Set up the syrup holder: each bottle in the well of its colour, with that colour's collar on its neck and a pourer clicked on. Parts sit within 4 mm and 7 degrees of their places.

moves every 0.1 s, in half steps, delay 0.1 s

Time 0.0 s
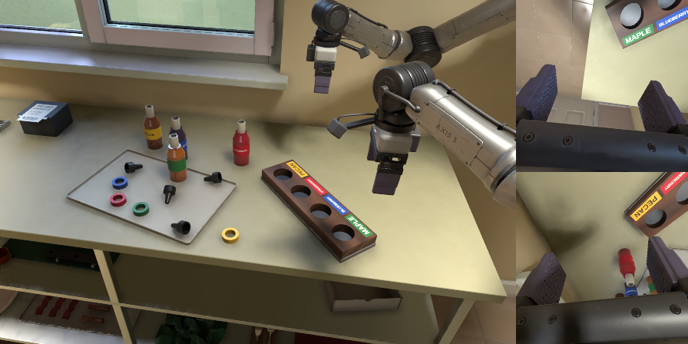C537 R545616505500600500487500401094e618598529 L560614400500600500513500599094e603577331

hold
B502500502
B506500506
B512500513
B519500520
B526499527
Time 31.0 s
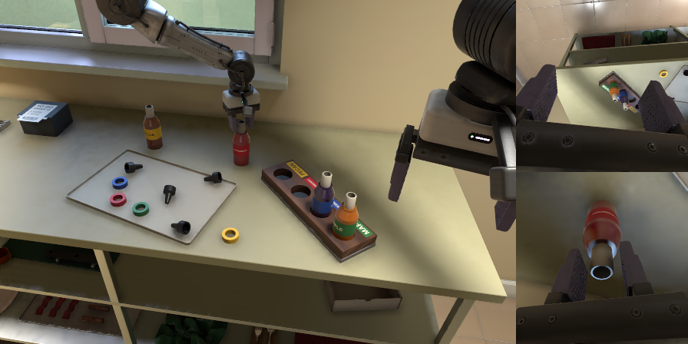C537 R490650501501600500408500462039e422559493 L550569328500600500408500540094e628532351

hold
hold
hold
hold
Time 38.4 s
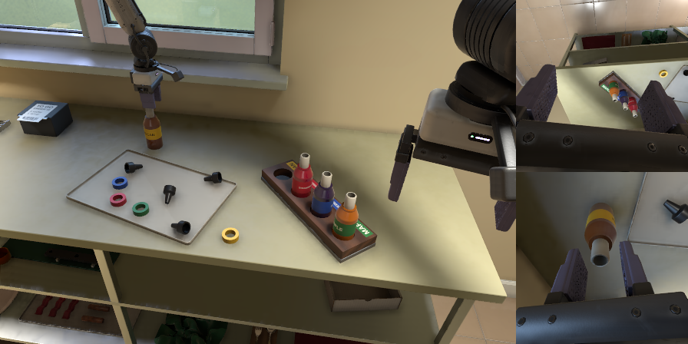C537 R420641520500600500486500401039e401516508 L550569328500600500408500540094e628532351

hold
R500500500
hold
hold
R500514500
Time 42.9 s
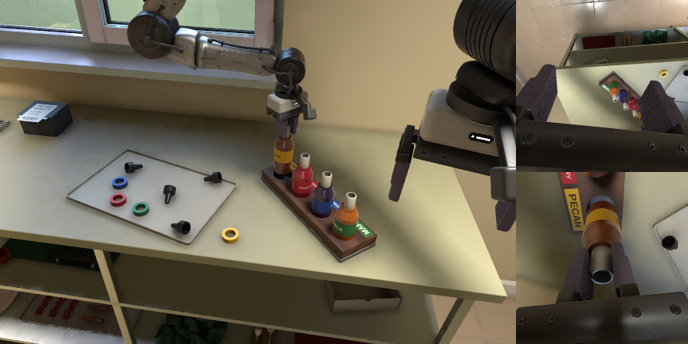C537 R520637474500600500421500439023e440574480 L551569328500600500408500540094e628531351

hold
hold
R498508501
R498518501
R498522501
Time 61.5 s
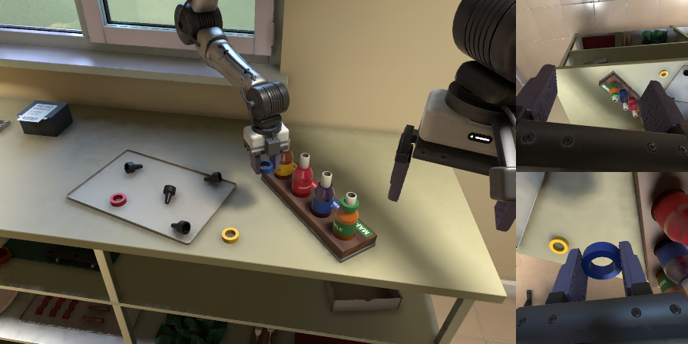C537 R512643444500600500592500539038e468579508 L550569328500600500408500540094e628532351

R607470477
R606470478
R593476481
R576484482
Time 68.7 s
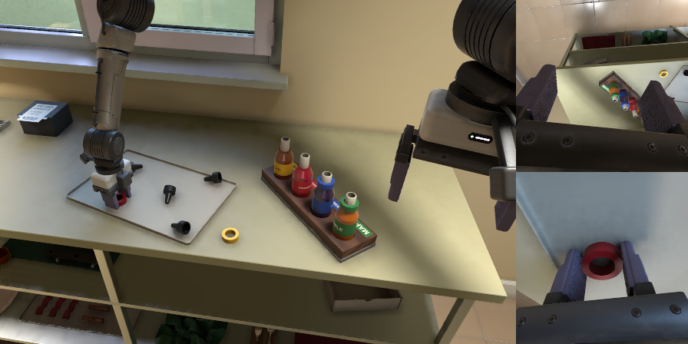C537 R408679450500600500538500592041e424562488 L550569328500600500408500540094e628532351

R498500501500500500492
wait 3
R504486499
R513474500
R535466502
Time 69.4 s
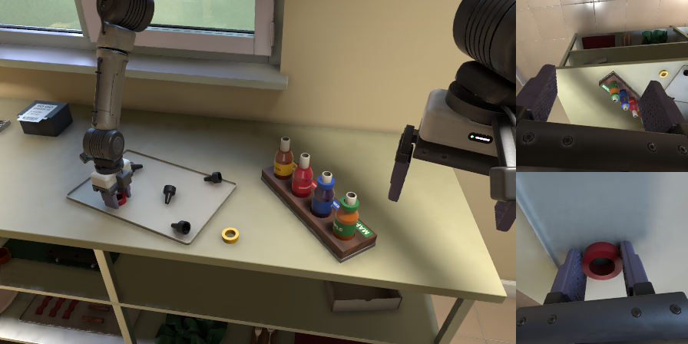C537 R409678450500600500538500592040e423561489 L551569328500600500408500540094e628532351

R562466503
R592466505
R608464505
R613462506
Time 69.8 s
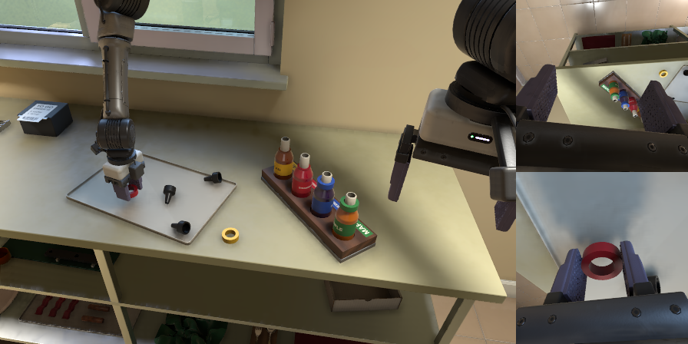C537 R420671451500600500538500592040e420557496 L550569328500600500408500540094e628532351

R613462506
R613464506
R615464504
R615464504
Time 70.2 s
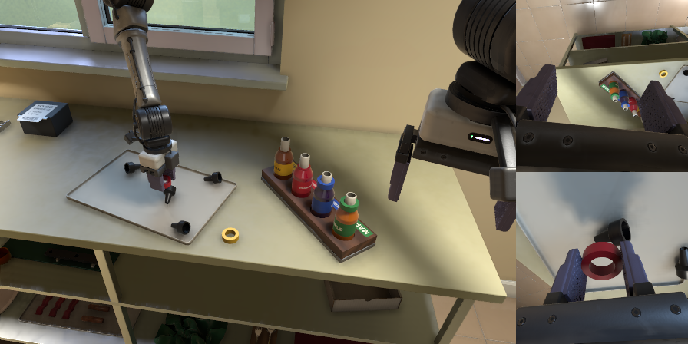C537 R443663452500600500538500592040e423556503 L550569328500600500408500540094e628532351

R613464506
R612464507
R613464506
R613464506
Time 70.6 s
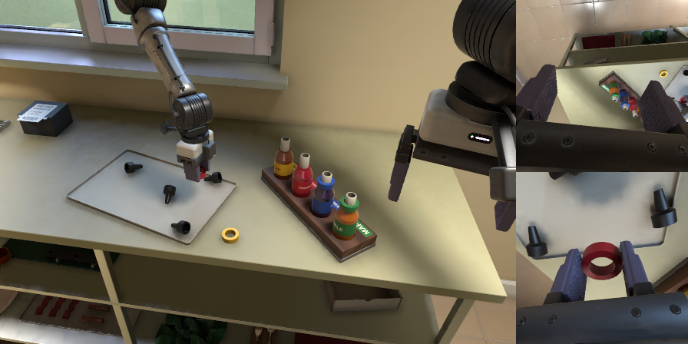C537 R469654453500600500538500592040e431562507 L550569328500600500408500540094e628532351

R612464504
R613464506
R613464506
R613462506
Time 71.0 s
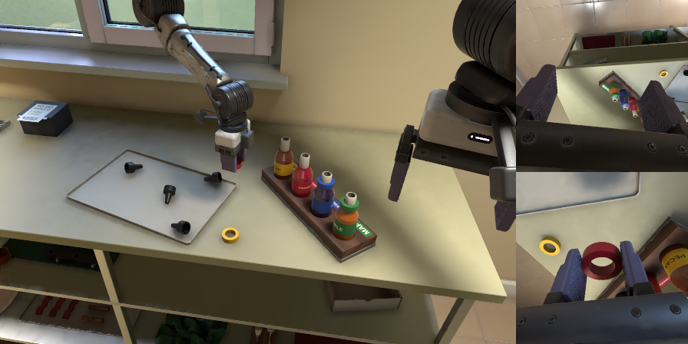C537 R490648454500600500538500592040e439568508 L550569328500600500408500540094e628532351

R613462506
R613464506
R610466505
R598472503
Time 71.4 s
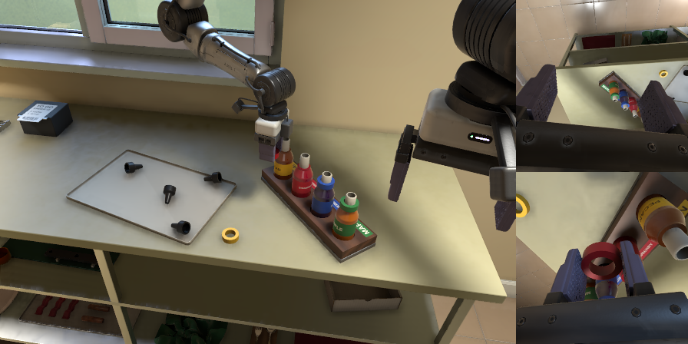C537 R513640455500600500538500592040e455575509 L550569328500600500408500540094e628532351

R581480504
R555494504
R533504502
R516506500
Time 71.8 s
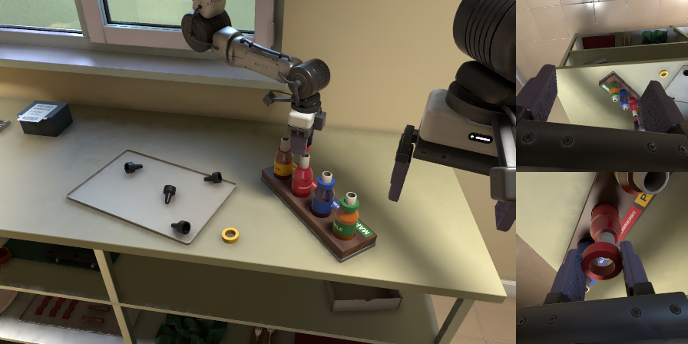C537 R530636455500600500538500592040e468580508 L551569328500600500408500540094e628532351

hold
hold
hold
hold
R499514498
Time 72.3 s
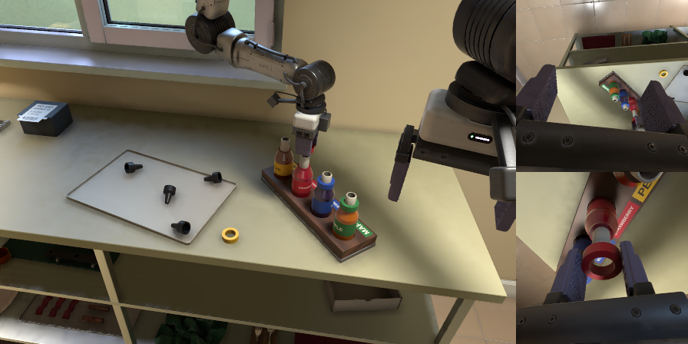C537 R532637455500600500538500592040e470580507 L550569328500600500408500540094e628532351

R499526498
R499530498
R500528500
R500534500
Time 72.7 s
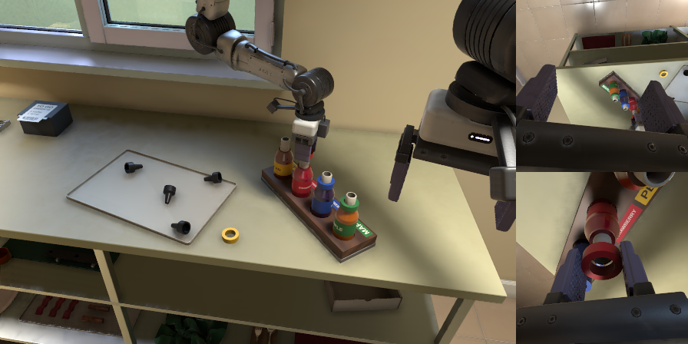C537 R532642455500600500538500592040e470581507 L550569328500600500408500540094e628532351

R500540500
R500534500
R500522500
hold
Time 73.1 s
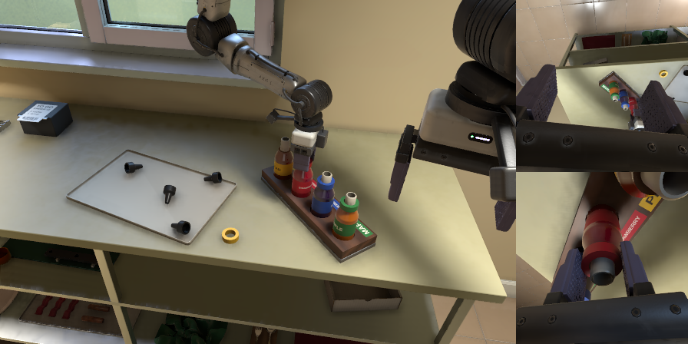C537 R532649455500600500538500592040e471581505 L550569328500600500408500540094e628532351

hold
hold
R500500503500500500517
hold
R500500500
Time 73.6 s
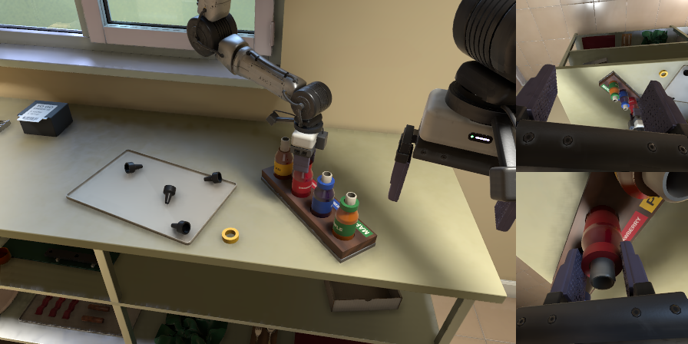C537 R532649455500600500538500592040e471581505 L550569328500600500408500540094e628532351

hold
hold
hold
hold
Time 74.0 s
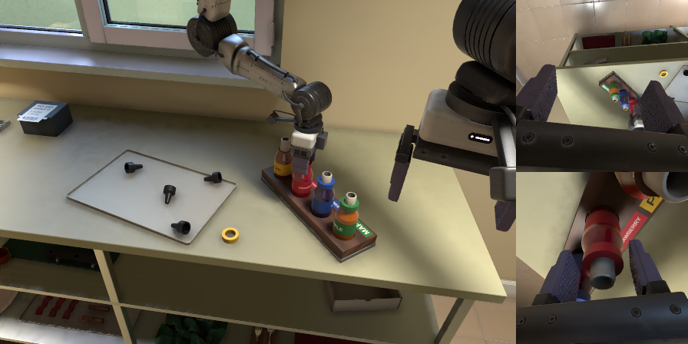C537 R532649455500600500538500592057e471581505 L550569328500600500408500540094e628532351

hold
R500492500
R500476500
R483466504500496500500
R452466508500492500500
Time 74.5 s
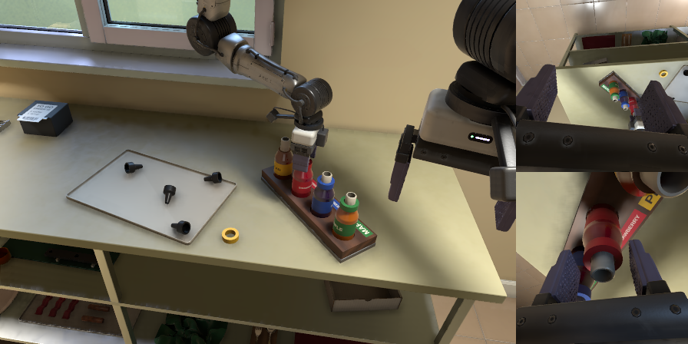C537 R531645455500600500537500593057e469581506 L551569328500600500408500540094e628532351

R422488499500490500500
R408518480500490500500
R412544453500488500500
R423556431500488500500
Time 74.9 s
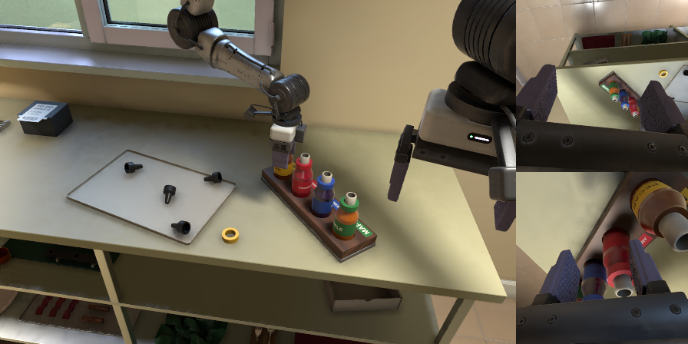C537 R514647452500600500530500595057e456577504 L550569328500600500408500540094e628532351

R437560420500488500500
R442560416500488500500
R443558418500488500500
R437558420500488500500
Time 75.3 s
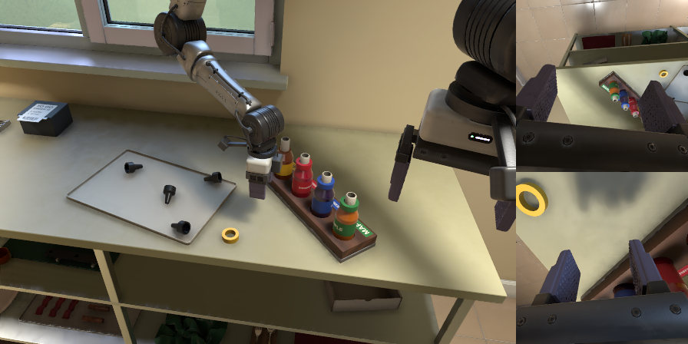C537 R503658437500600500523500597057e453579494 L550569328500600500408500540094e628532351

R438556427498488501500
R438552440498488501500
R450540455500492500500
R462528469500496500500
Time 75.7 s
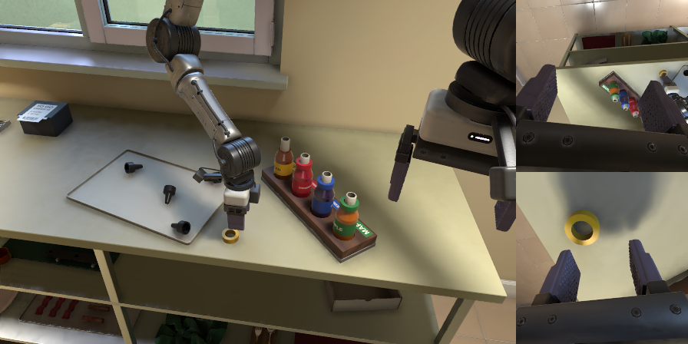C537 R490670424500600500514500599057e451580481 L550569328500600500408500540094e628532351

R478516482500498500500
hold
hold
R501500502
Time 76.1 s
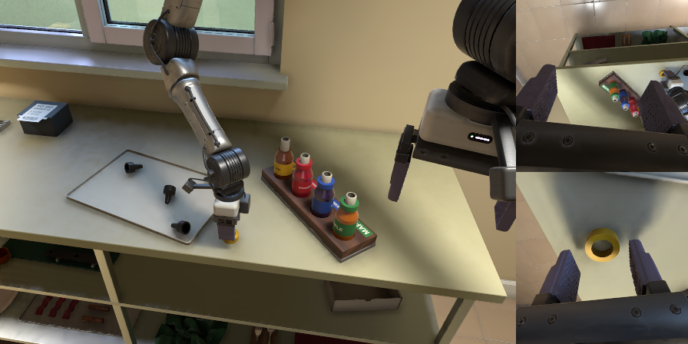C537 R486672420500600500513500599057e450580477 L550569328500600500408500540094e628532351

hold
R500506500
R501518502
R501528502
R502534499
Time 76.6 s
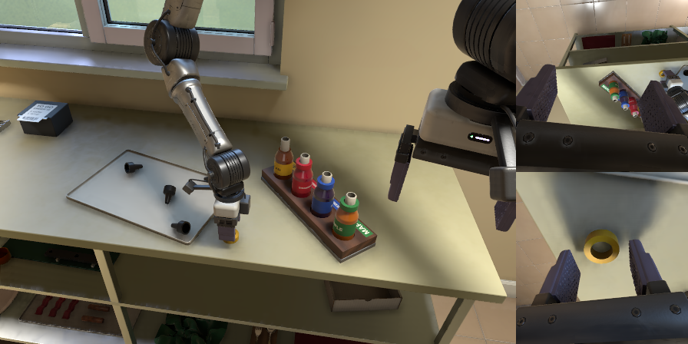C537 R486674420500600500513500599057e451580476 L550569328500600500408500540094e628532351

R500528500500500500478
R500518500
R500508500
hold
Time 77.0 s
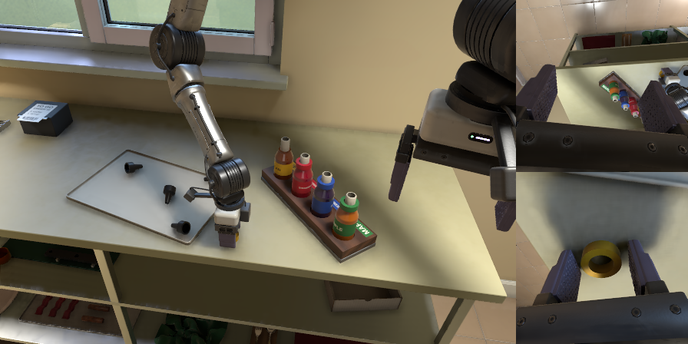C537 R486680420500600500513500599051e454581474 L550569328500600500408500540094e628532351

hold
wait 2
R498500501500500500494
hold
hold
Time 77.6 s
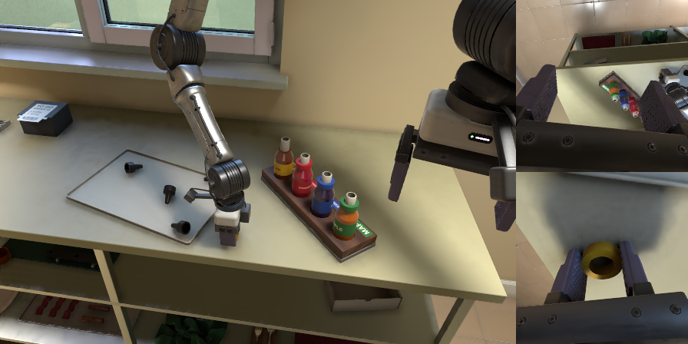C537 R486680420500600500513500599040e454581474 L550569328500600500408500540094e628532351

hold
R501486502500498500500
R503470503500496500500
R509450514500492500500
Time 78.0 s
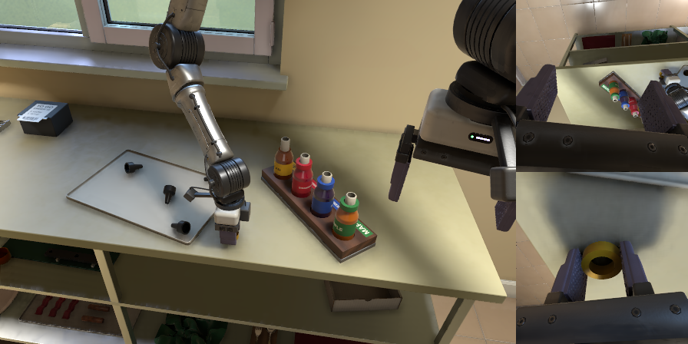C537 R486678421500600500512500599040e454581475 L551569328500600500408500540094e628532351

R518436529500488500500
R532428551500482500500
R543426568500478500500
R549430579500478500500
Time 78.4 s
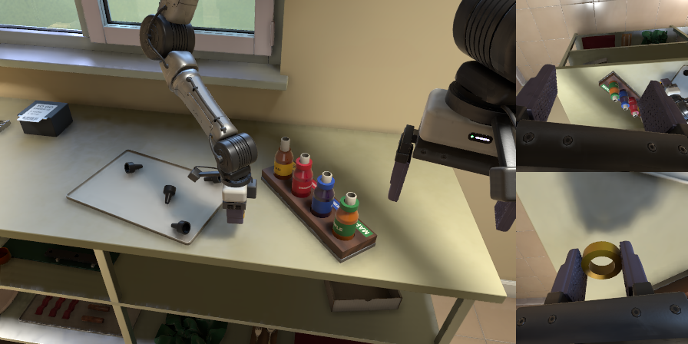C537 R490665428500600500502500600040e447578482 L550569328500600500408500540094e628532351

R553434583500478500500
R555438586500478500500
R555438586500478500500
R555438586502478499500
